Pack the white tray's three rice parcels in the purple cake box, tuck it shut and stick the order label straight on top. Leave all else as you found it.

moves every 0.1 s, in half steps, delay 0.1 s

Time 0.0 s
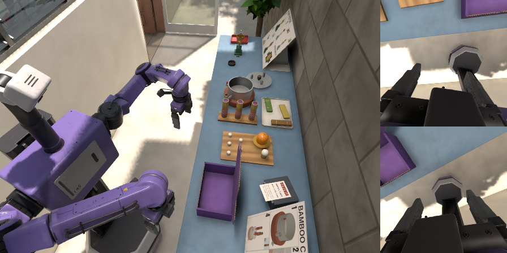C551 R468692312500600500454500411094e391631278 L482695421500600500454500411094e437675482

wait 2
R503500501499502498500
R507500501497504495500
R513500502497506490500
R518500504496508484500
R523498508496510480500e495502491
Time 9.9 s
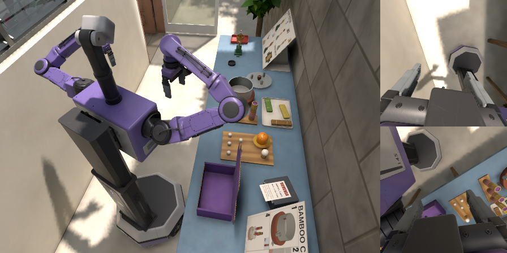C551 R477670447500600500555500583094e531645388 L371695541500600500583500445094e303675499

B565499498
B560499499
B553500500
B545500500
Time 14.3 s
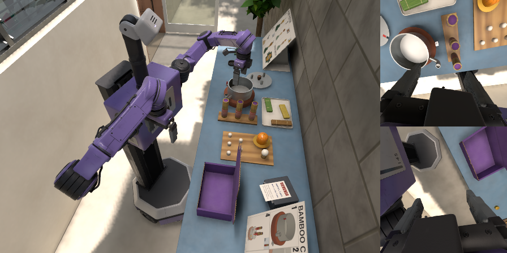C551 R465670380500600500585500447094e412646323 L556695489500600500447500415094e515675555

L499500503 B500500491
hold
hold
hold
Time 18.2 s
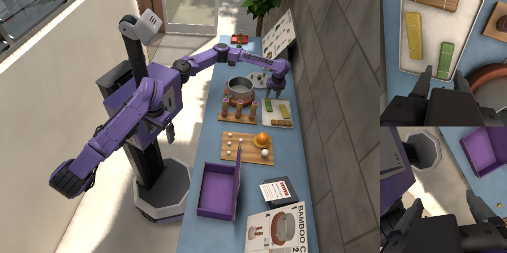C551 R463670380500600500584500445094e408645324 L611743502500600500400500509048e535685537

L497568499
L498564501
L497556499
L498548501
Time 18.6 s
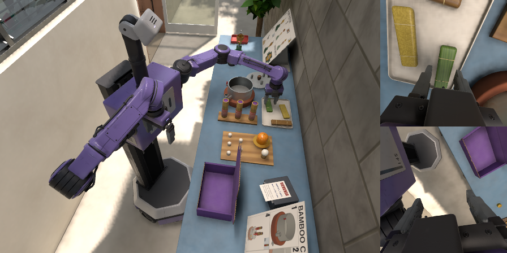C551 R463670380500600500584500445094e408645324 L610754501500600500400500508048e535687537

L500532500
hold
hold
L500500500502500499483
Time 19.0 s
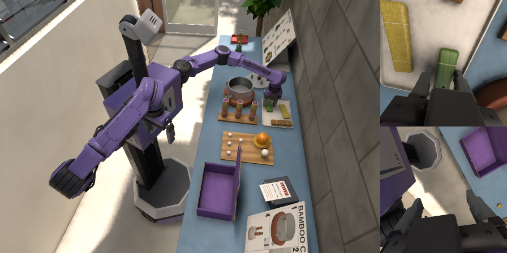C551 R463670380500600500584500445094e408645324 L610759501500600500400500508048e535688536

hold
L499500498
L499500498500500500494
hold
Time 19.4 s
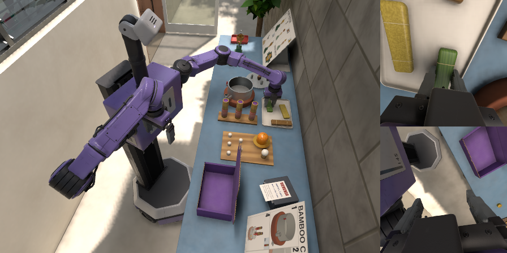C551 R463670380500600500584500445094e408645324 L610759501500600500400500508034e536688536

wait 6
L501476502500498500500
L500448500500494500500
L499412489500488500500
L497394470500482500500e502484499
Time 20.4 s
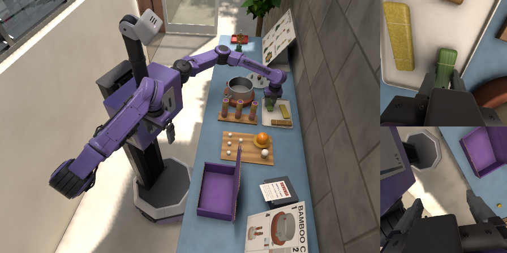C551 R464671380500600500584500445094e408645324 L610756501500600500400500506033e535687537

L495398435500474500500e514490484
L491414403501470502500e525496466
L490434379501470502500e538500448
L489446368501470502500e539500441
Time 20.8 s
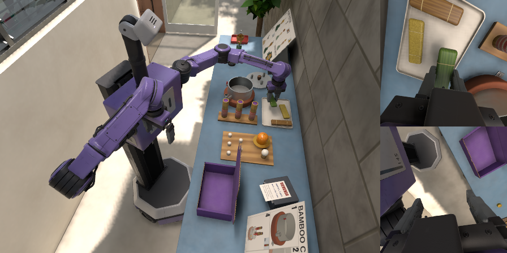C551 R463670380500600500584500445094e408646324 L610740493501600500400501494033e537685535

L480452364500472500500e538498439
L469454365500472500500e533494442
L451458370500470500500e526494450
L433462379500470500500
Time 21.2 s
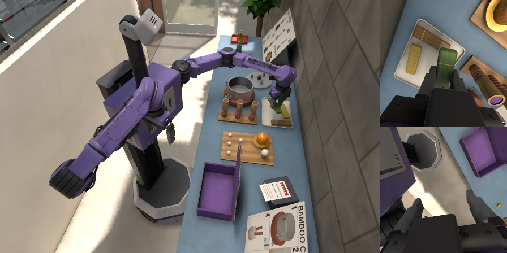C551 R463671380500600500584500445094e408645324 L607732471500600501403500477033e543685525

L415470391500468500500
L397474405498470501500
L383480417498470501500
L374484429498472501500e501488497
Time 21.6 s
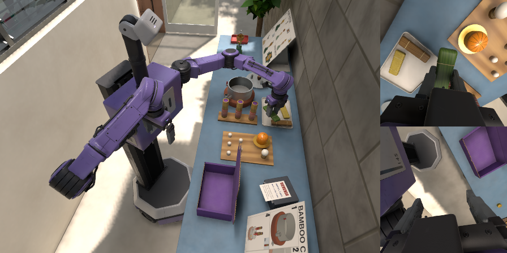C551 R463671380500600500584500445094e408645324 L595726452501600501408501461033e546683520

L369490433499472503500e503492494
L369492436499472503500e507494487
L369494436499472503500
L370494435501472502500
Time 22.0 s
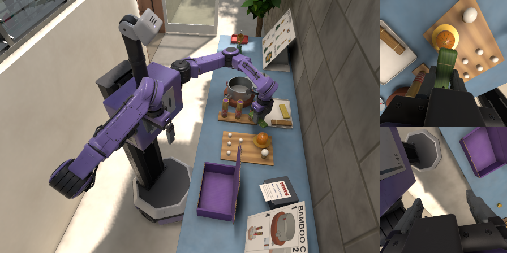C551 R463670380500600500584500445094e408645324 L574724441501600500416501446033e546681519

L370494431501474502500
L371496428501474502500e519484442
L374498424498472501500
L378500420498472501500
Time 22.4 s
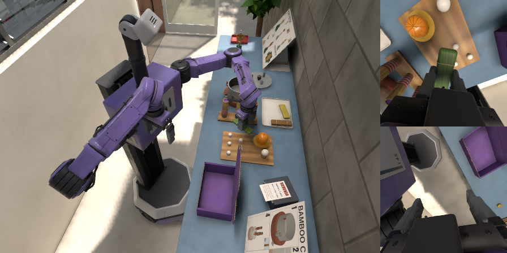C551 R463670380500600500584500445094e408645324 L553723429501600501425501434033e549677512

L385502412498472501500e516478403
L394504402498472501500e510476383
L408508390498472501500e503482369
L420512379498470501500e494488361
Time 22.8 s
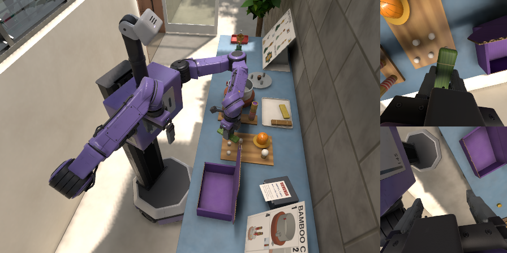C551 R463670380500600500584500445094e408645324 L534723416501600500436501423033e552674497

L438516370498470501500e483494357
L450518363498470501500e472498358
L466520359498470501500e463502366
L479522357497470499500e452508367
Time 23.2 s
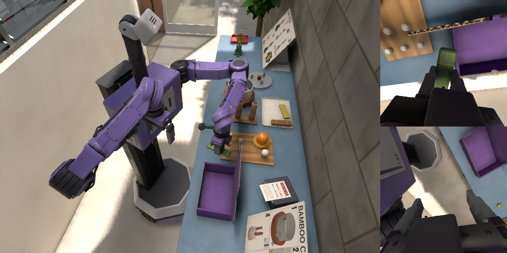C551 R463671380500600500584500445094e408645324 L522726395500600501450501413033e550672474

L488524354497470499500e443512376
L493524354497472499500e432518376
L495524355497472499500e419520382
L497524359497474499500e404522383
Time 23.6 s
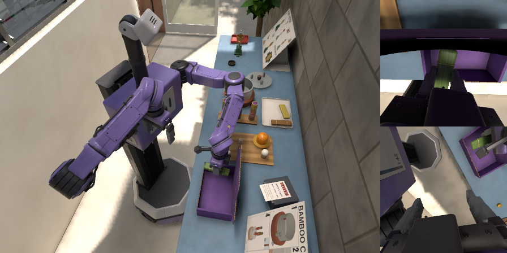C551 R463670380500600500584500445094e408645324 L519729372500600502466502406033e541673452

L499522374497476499500e398522398
L499516396495480498500e404520413
Re500500500 L499510435e432514445
L503504467
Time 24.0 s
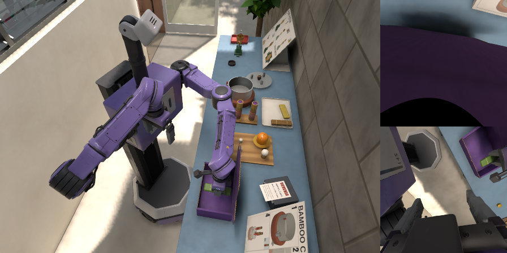C551 R463671379500600500584500445094e408646324 L518733351499600502479502402033e524677434

L503500489497498499500
hold
hold
hold
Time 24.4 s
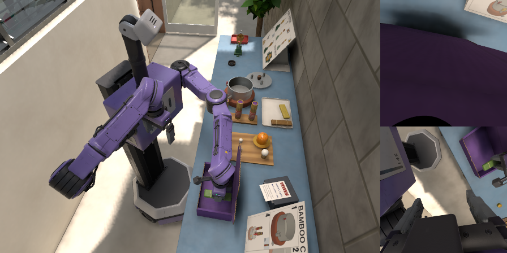C551 R463671380500600500584500445094e408646324 L518733347500600500481500402033e520678431

L500524500
L498550501500502500500
L501584502
L503600501e494552497
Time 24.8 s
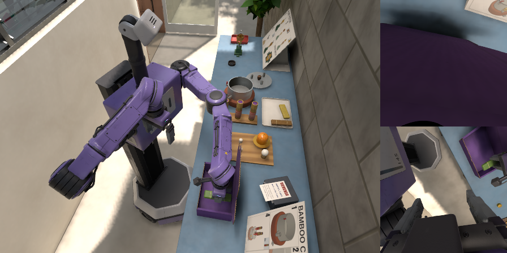C551 R463671380500600500584500445094e408646324 L518737346500600500481500402033e520679430

L504600500e489554492
L504586500e489548497
L504568500
L504552500
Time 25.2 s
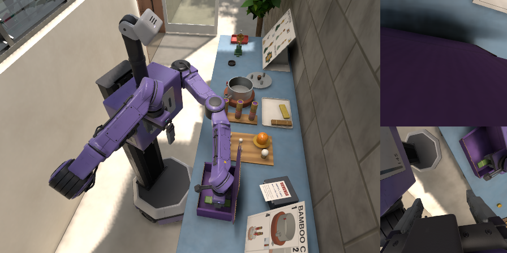C551 R463671380500600500584500445094e408645324 L519752346500600500481500402033e518687430

L503534501
L503518501500500500512
hold
hold
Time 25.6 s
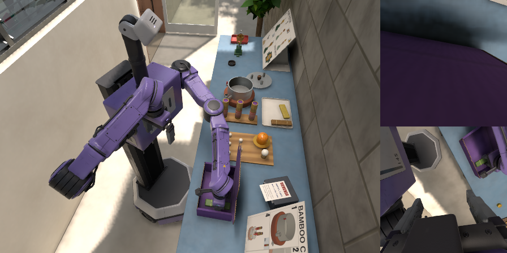C551 R463670380500600500584500445094e408645324 L520759347500600500481500402038e517690429

hold
hold
hold
L500474500
L498446501
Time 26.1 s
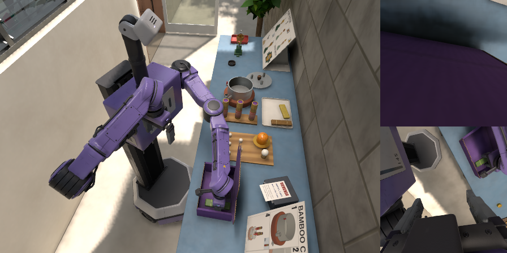C551 R463671380500600500584500445094e408645324 L520759347500600500481500402045e517691429

L496410500500504500500
L490390507500510500500e525448514
L487386532500518500500e552446534
L489396565500524500500
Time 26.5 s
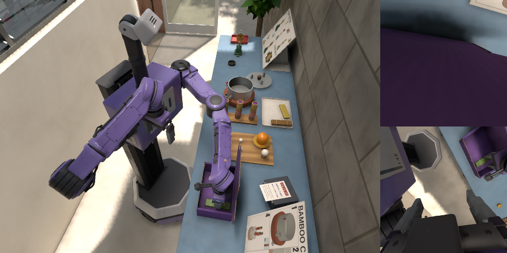C551 R463670380500600500584500445094e408645324 L519745347500600500478500403045e520684430

L496422599500528500500
L502446623503528501500e598464607
L505462638503526501500e591472615
L507470641503526501500e579480619
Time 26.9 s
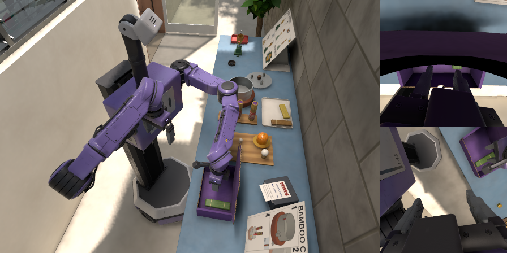C551 R463671380500600500584500445094e408645324 L518733362501600499463499407045e534676442

L507472641504524503500e567484618
L512474641504526503500e557488619
L521476641504526503500e548490629
L529478641503528501500e537494630
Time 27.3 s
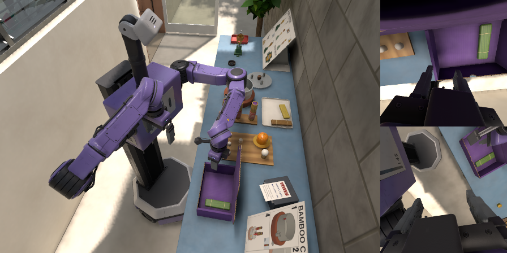C551 R463670380500600500584500445094e408645324 L520728385500600499450499413045e546673462

L543480636503528501500e527502633
L556482631503528501500e518506636
L572486623503528501500e508514634
L585490613503528501500e498514628
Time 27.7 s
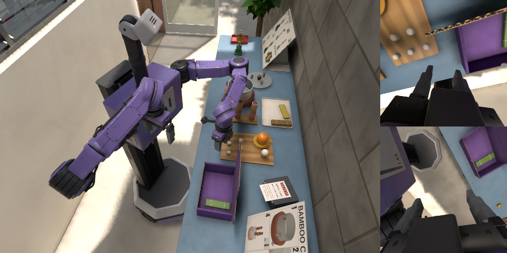C551 R463670380500600500584500445094e408646324 L527724407500600499437499422045e551673484

L597494602503526501500e490520614
L608498592503526501500e485518603
L616500586502526499500e482522589
L619504584502526499500e480520577
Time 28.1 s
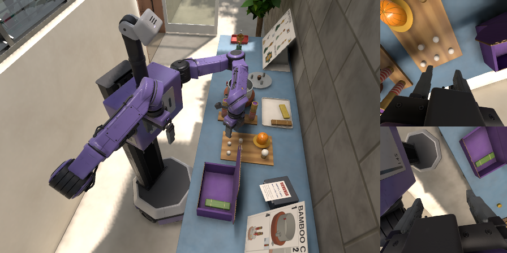C551 R463670380500600500584500445094e408646324 L543723423500600499426499432045e551676505

L621504583502526499500e479520570
L621506583502526499500e479516559
L620508581502524499500e483514550
L620510581502524499500e480514540
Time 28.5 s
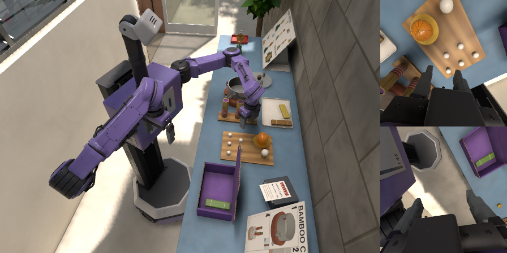C551 R463671380500600500584500445094e408646324 L562723436500600500417499444045e547679517

L619512579502524499500e484514534
L617514580502524499500e488510524
L617514583500524500500e490510519
L615516584500524500506e491514514
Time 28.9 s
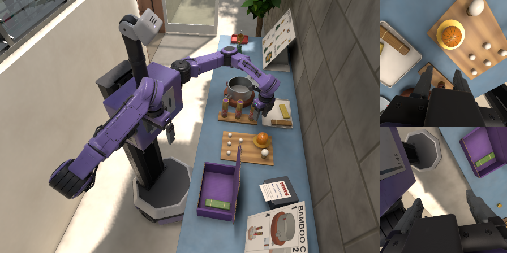C551 R463670380500600500584500445094e408645324 L582725449499600500410500456045e545681523

L616516586499524498500
L614518587501524497506
L612518588501526497500
L612518588501526497506
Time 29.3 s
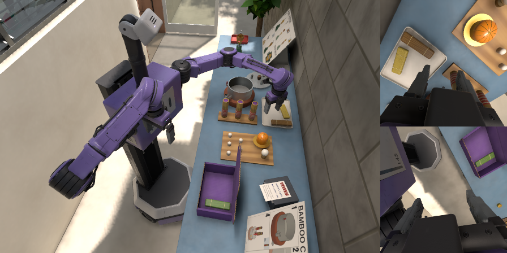C551 R463670380500600500584500445094e408645324 L600728463499600500405499469057e544683524

L611518586501526497500e516514466
L611520586501524497507
L609526585502526499500
L599532579501524497500
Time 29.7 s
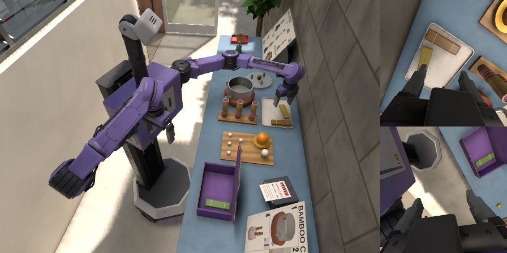C551 R463670380500600500584500445094e408645324 L619731477499600500401499483070e546685520

L570542560501522497500
L542548537501516497500
L518538517
L508522502
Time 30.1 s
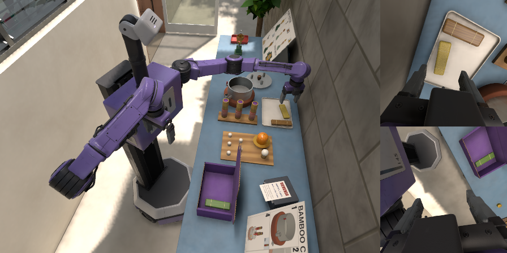C551 R463671380500600500584500445094e408645324 L630738487499600500400499495070e549686510

L504508498501502497500
L501502497
hold
hold
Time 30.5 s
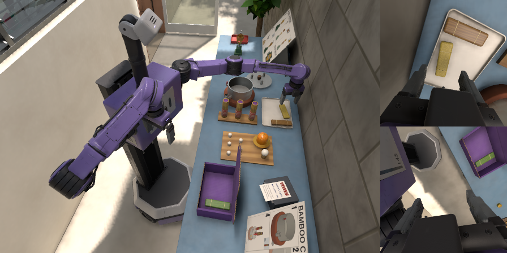C551 R463671380500600500584500445094e408645324 L630739487500600500400500497070e550687509

L501524502500500500476
L501548502
L499568503500502500500
L499574503
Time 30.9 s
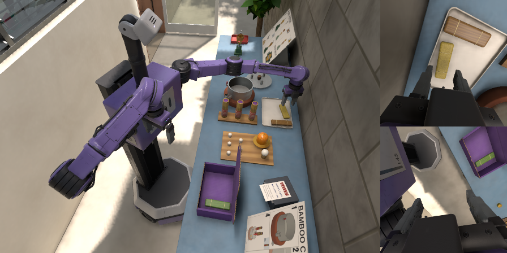C551 R463670380500600500584500445094e408645324 L631744487500600500400500497046e549687509

L499570503e498534492
L498562501e501532488
L494542501e498522501
L489522501
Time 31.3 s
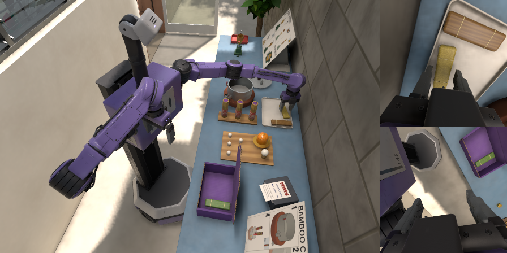C551 R463670380500600500584500445094e408645324 L630755488500600500400500498046e549692507

L487506500
L487502500
L490504498
L496510500
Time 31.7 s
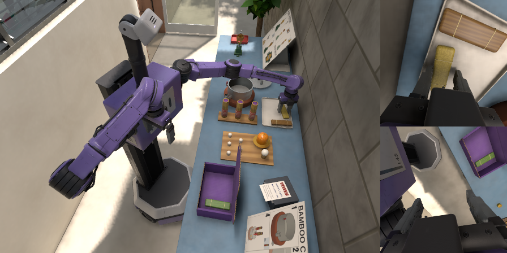C551 R463670380500600500584500445094e408645324 L628757487500600500400500498046e548694510

L500514500
L502514499
L502510499
hold
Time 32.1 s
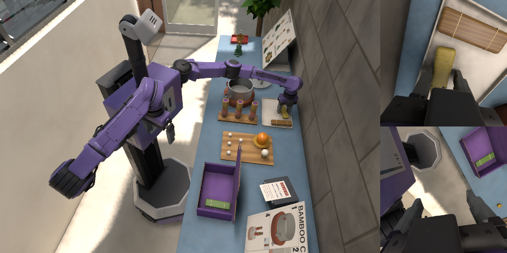C551 R463671380500600500584500445094e408645324 L628759487500600500400500498046e548694510

hold
L500500500500500500484
hold
hold
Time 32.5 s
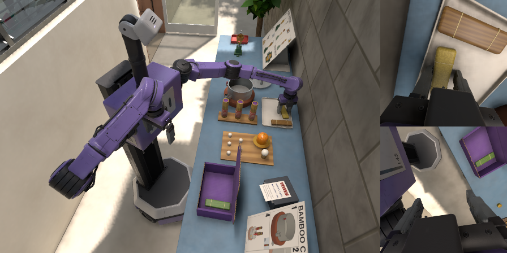C551 R463670380500600500584500445094e408645324 L628759487500600500400500498035e548694510

hold
hold
L501500497500500500495
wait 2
L500500500
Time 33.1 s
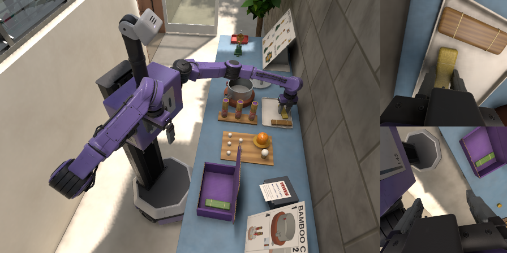C551 R463670380500600500584500445094e408645324 L629759487500600500400500498033e548694510

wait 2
L500476500500498500500
L497450499500496500500
L492416493500488500500
L482396483500482500500
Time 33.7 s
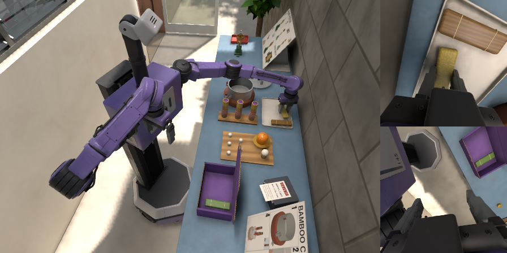C551 R464671380500600500584500445094e408645324 L629756487500600500400500497033e548693510

L460396458500474500500e491470539
L438410435501470502500
L422430417501470502500
L413442408499470503500
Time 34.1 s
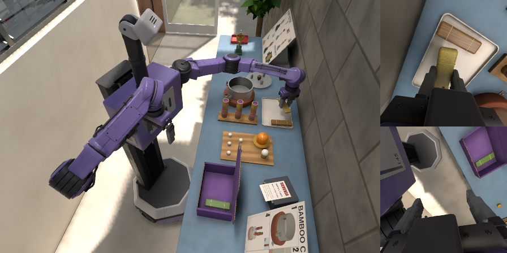C551 R463671380500600500584500445094e408645324 L623741482501600500401501484033e547688517

L406450405499472503500
L401456403499472503500e495490512
L397460408499472503500
L393464410498472501500
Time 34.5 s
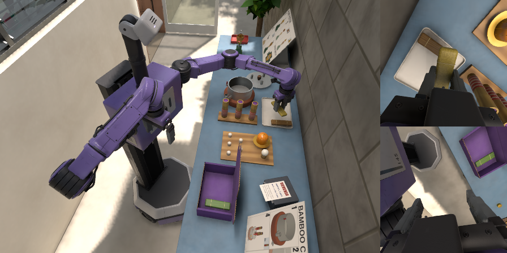C551 R463671380500600500584500445094e408645324 L609732467501600500405501468033e545685521

L388470417499472503500
L383476420499472503500
L378480424501472502500e503486496
L377484427501472502500e504490491
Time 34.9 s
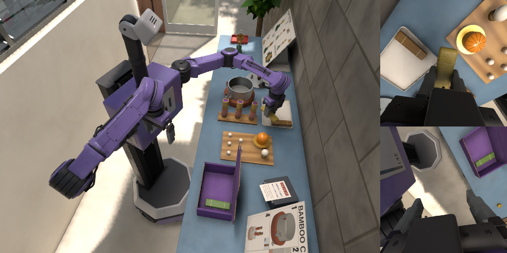C551 R463671380500600500584500445094e408645324 L591727453501600500411501454033e545682522

L376488428499474503500e507494487
L375490431499474503500
L376492428498474501500
L375492426500472500500
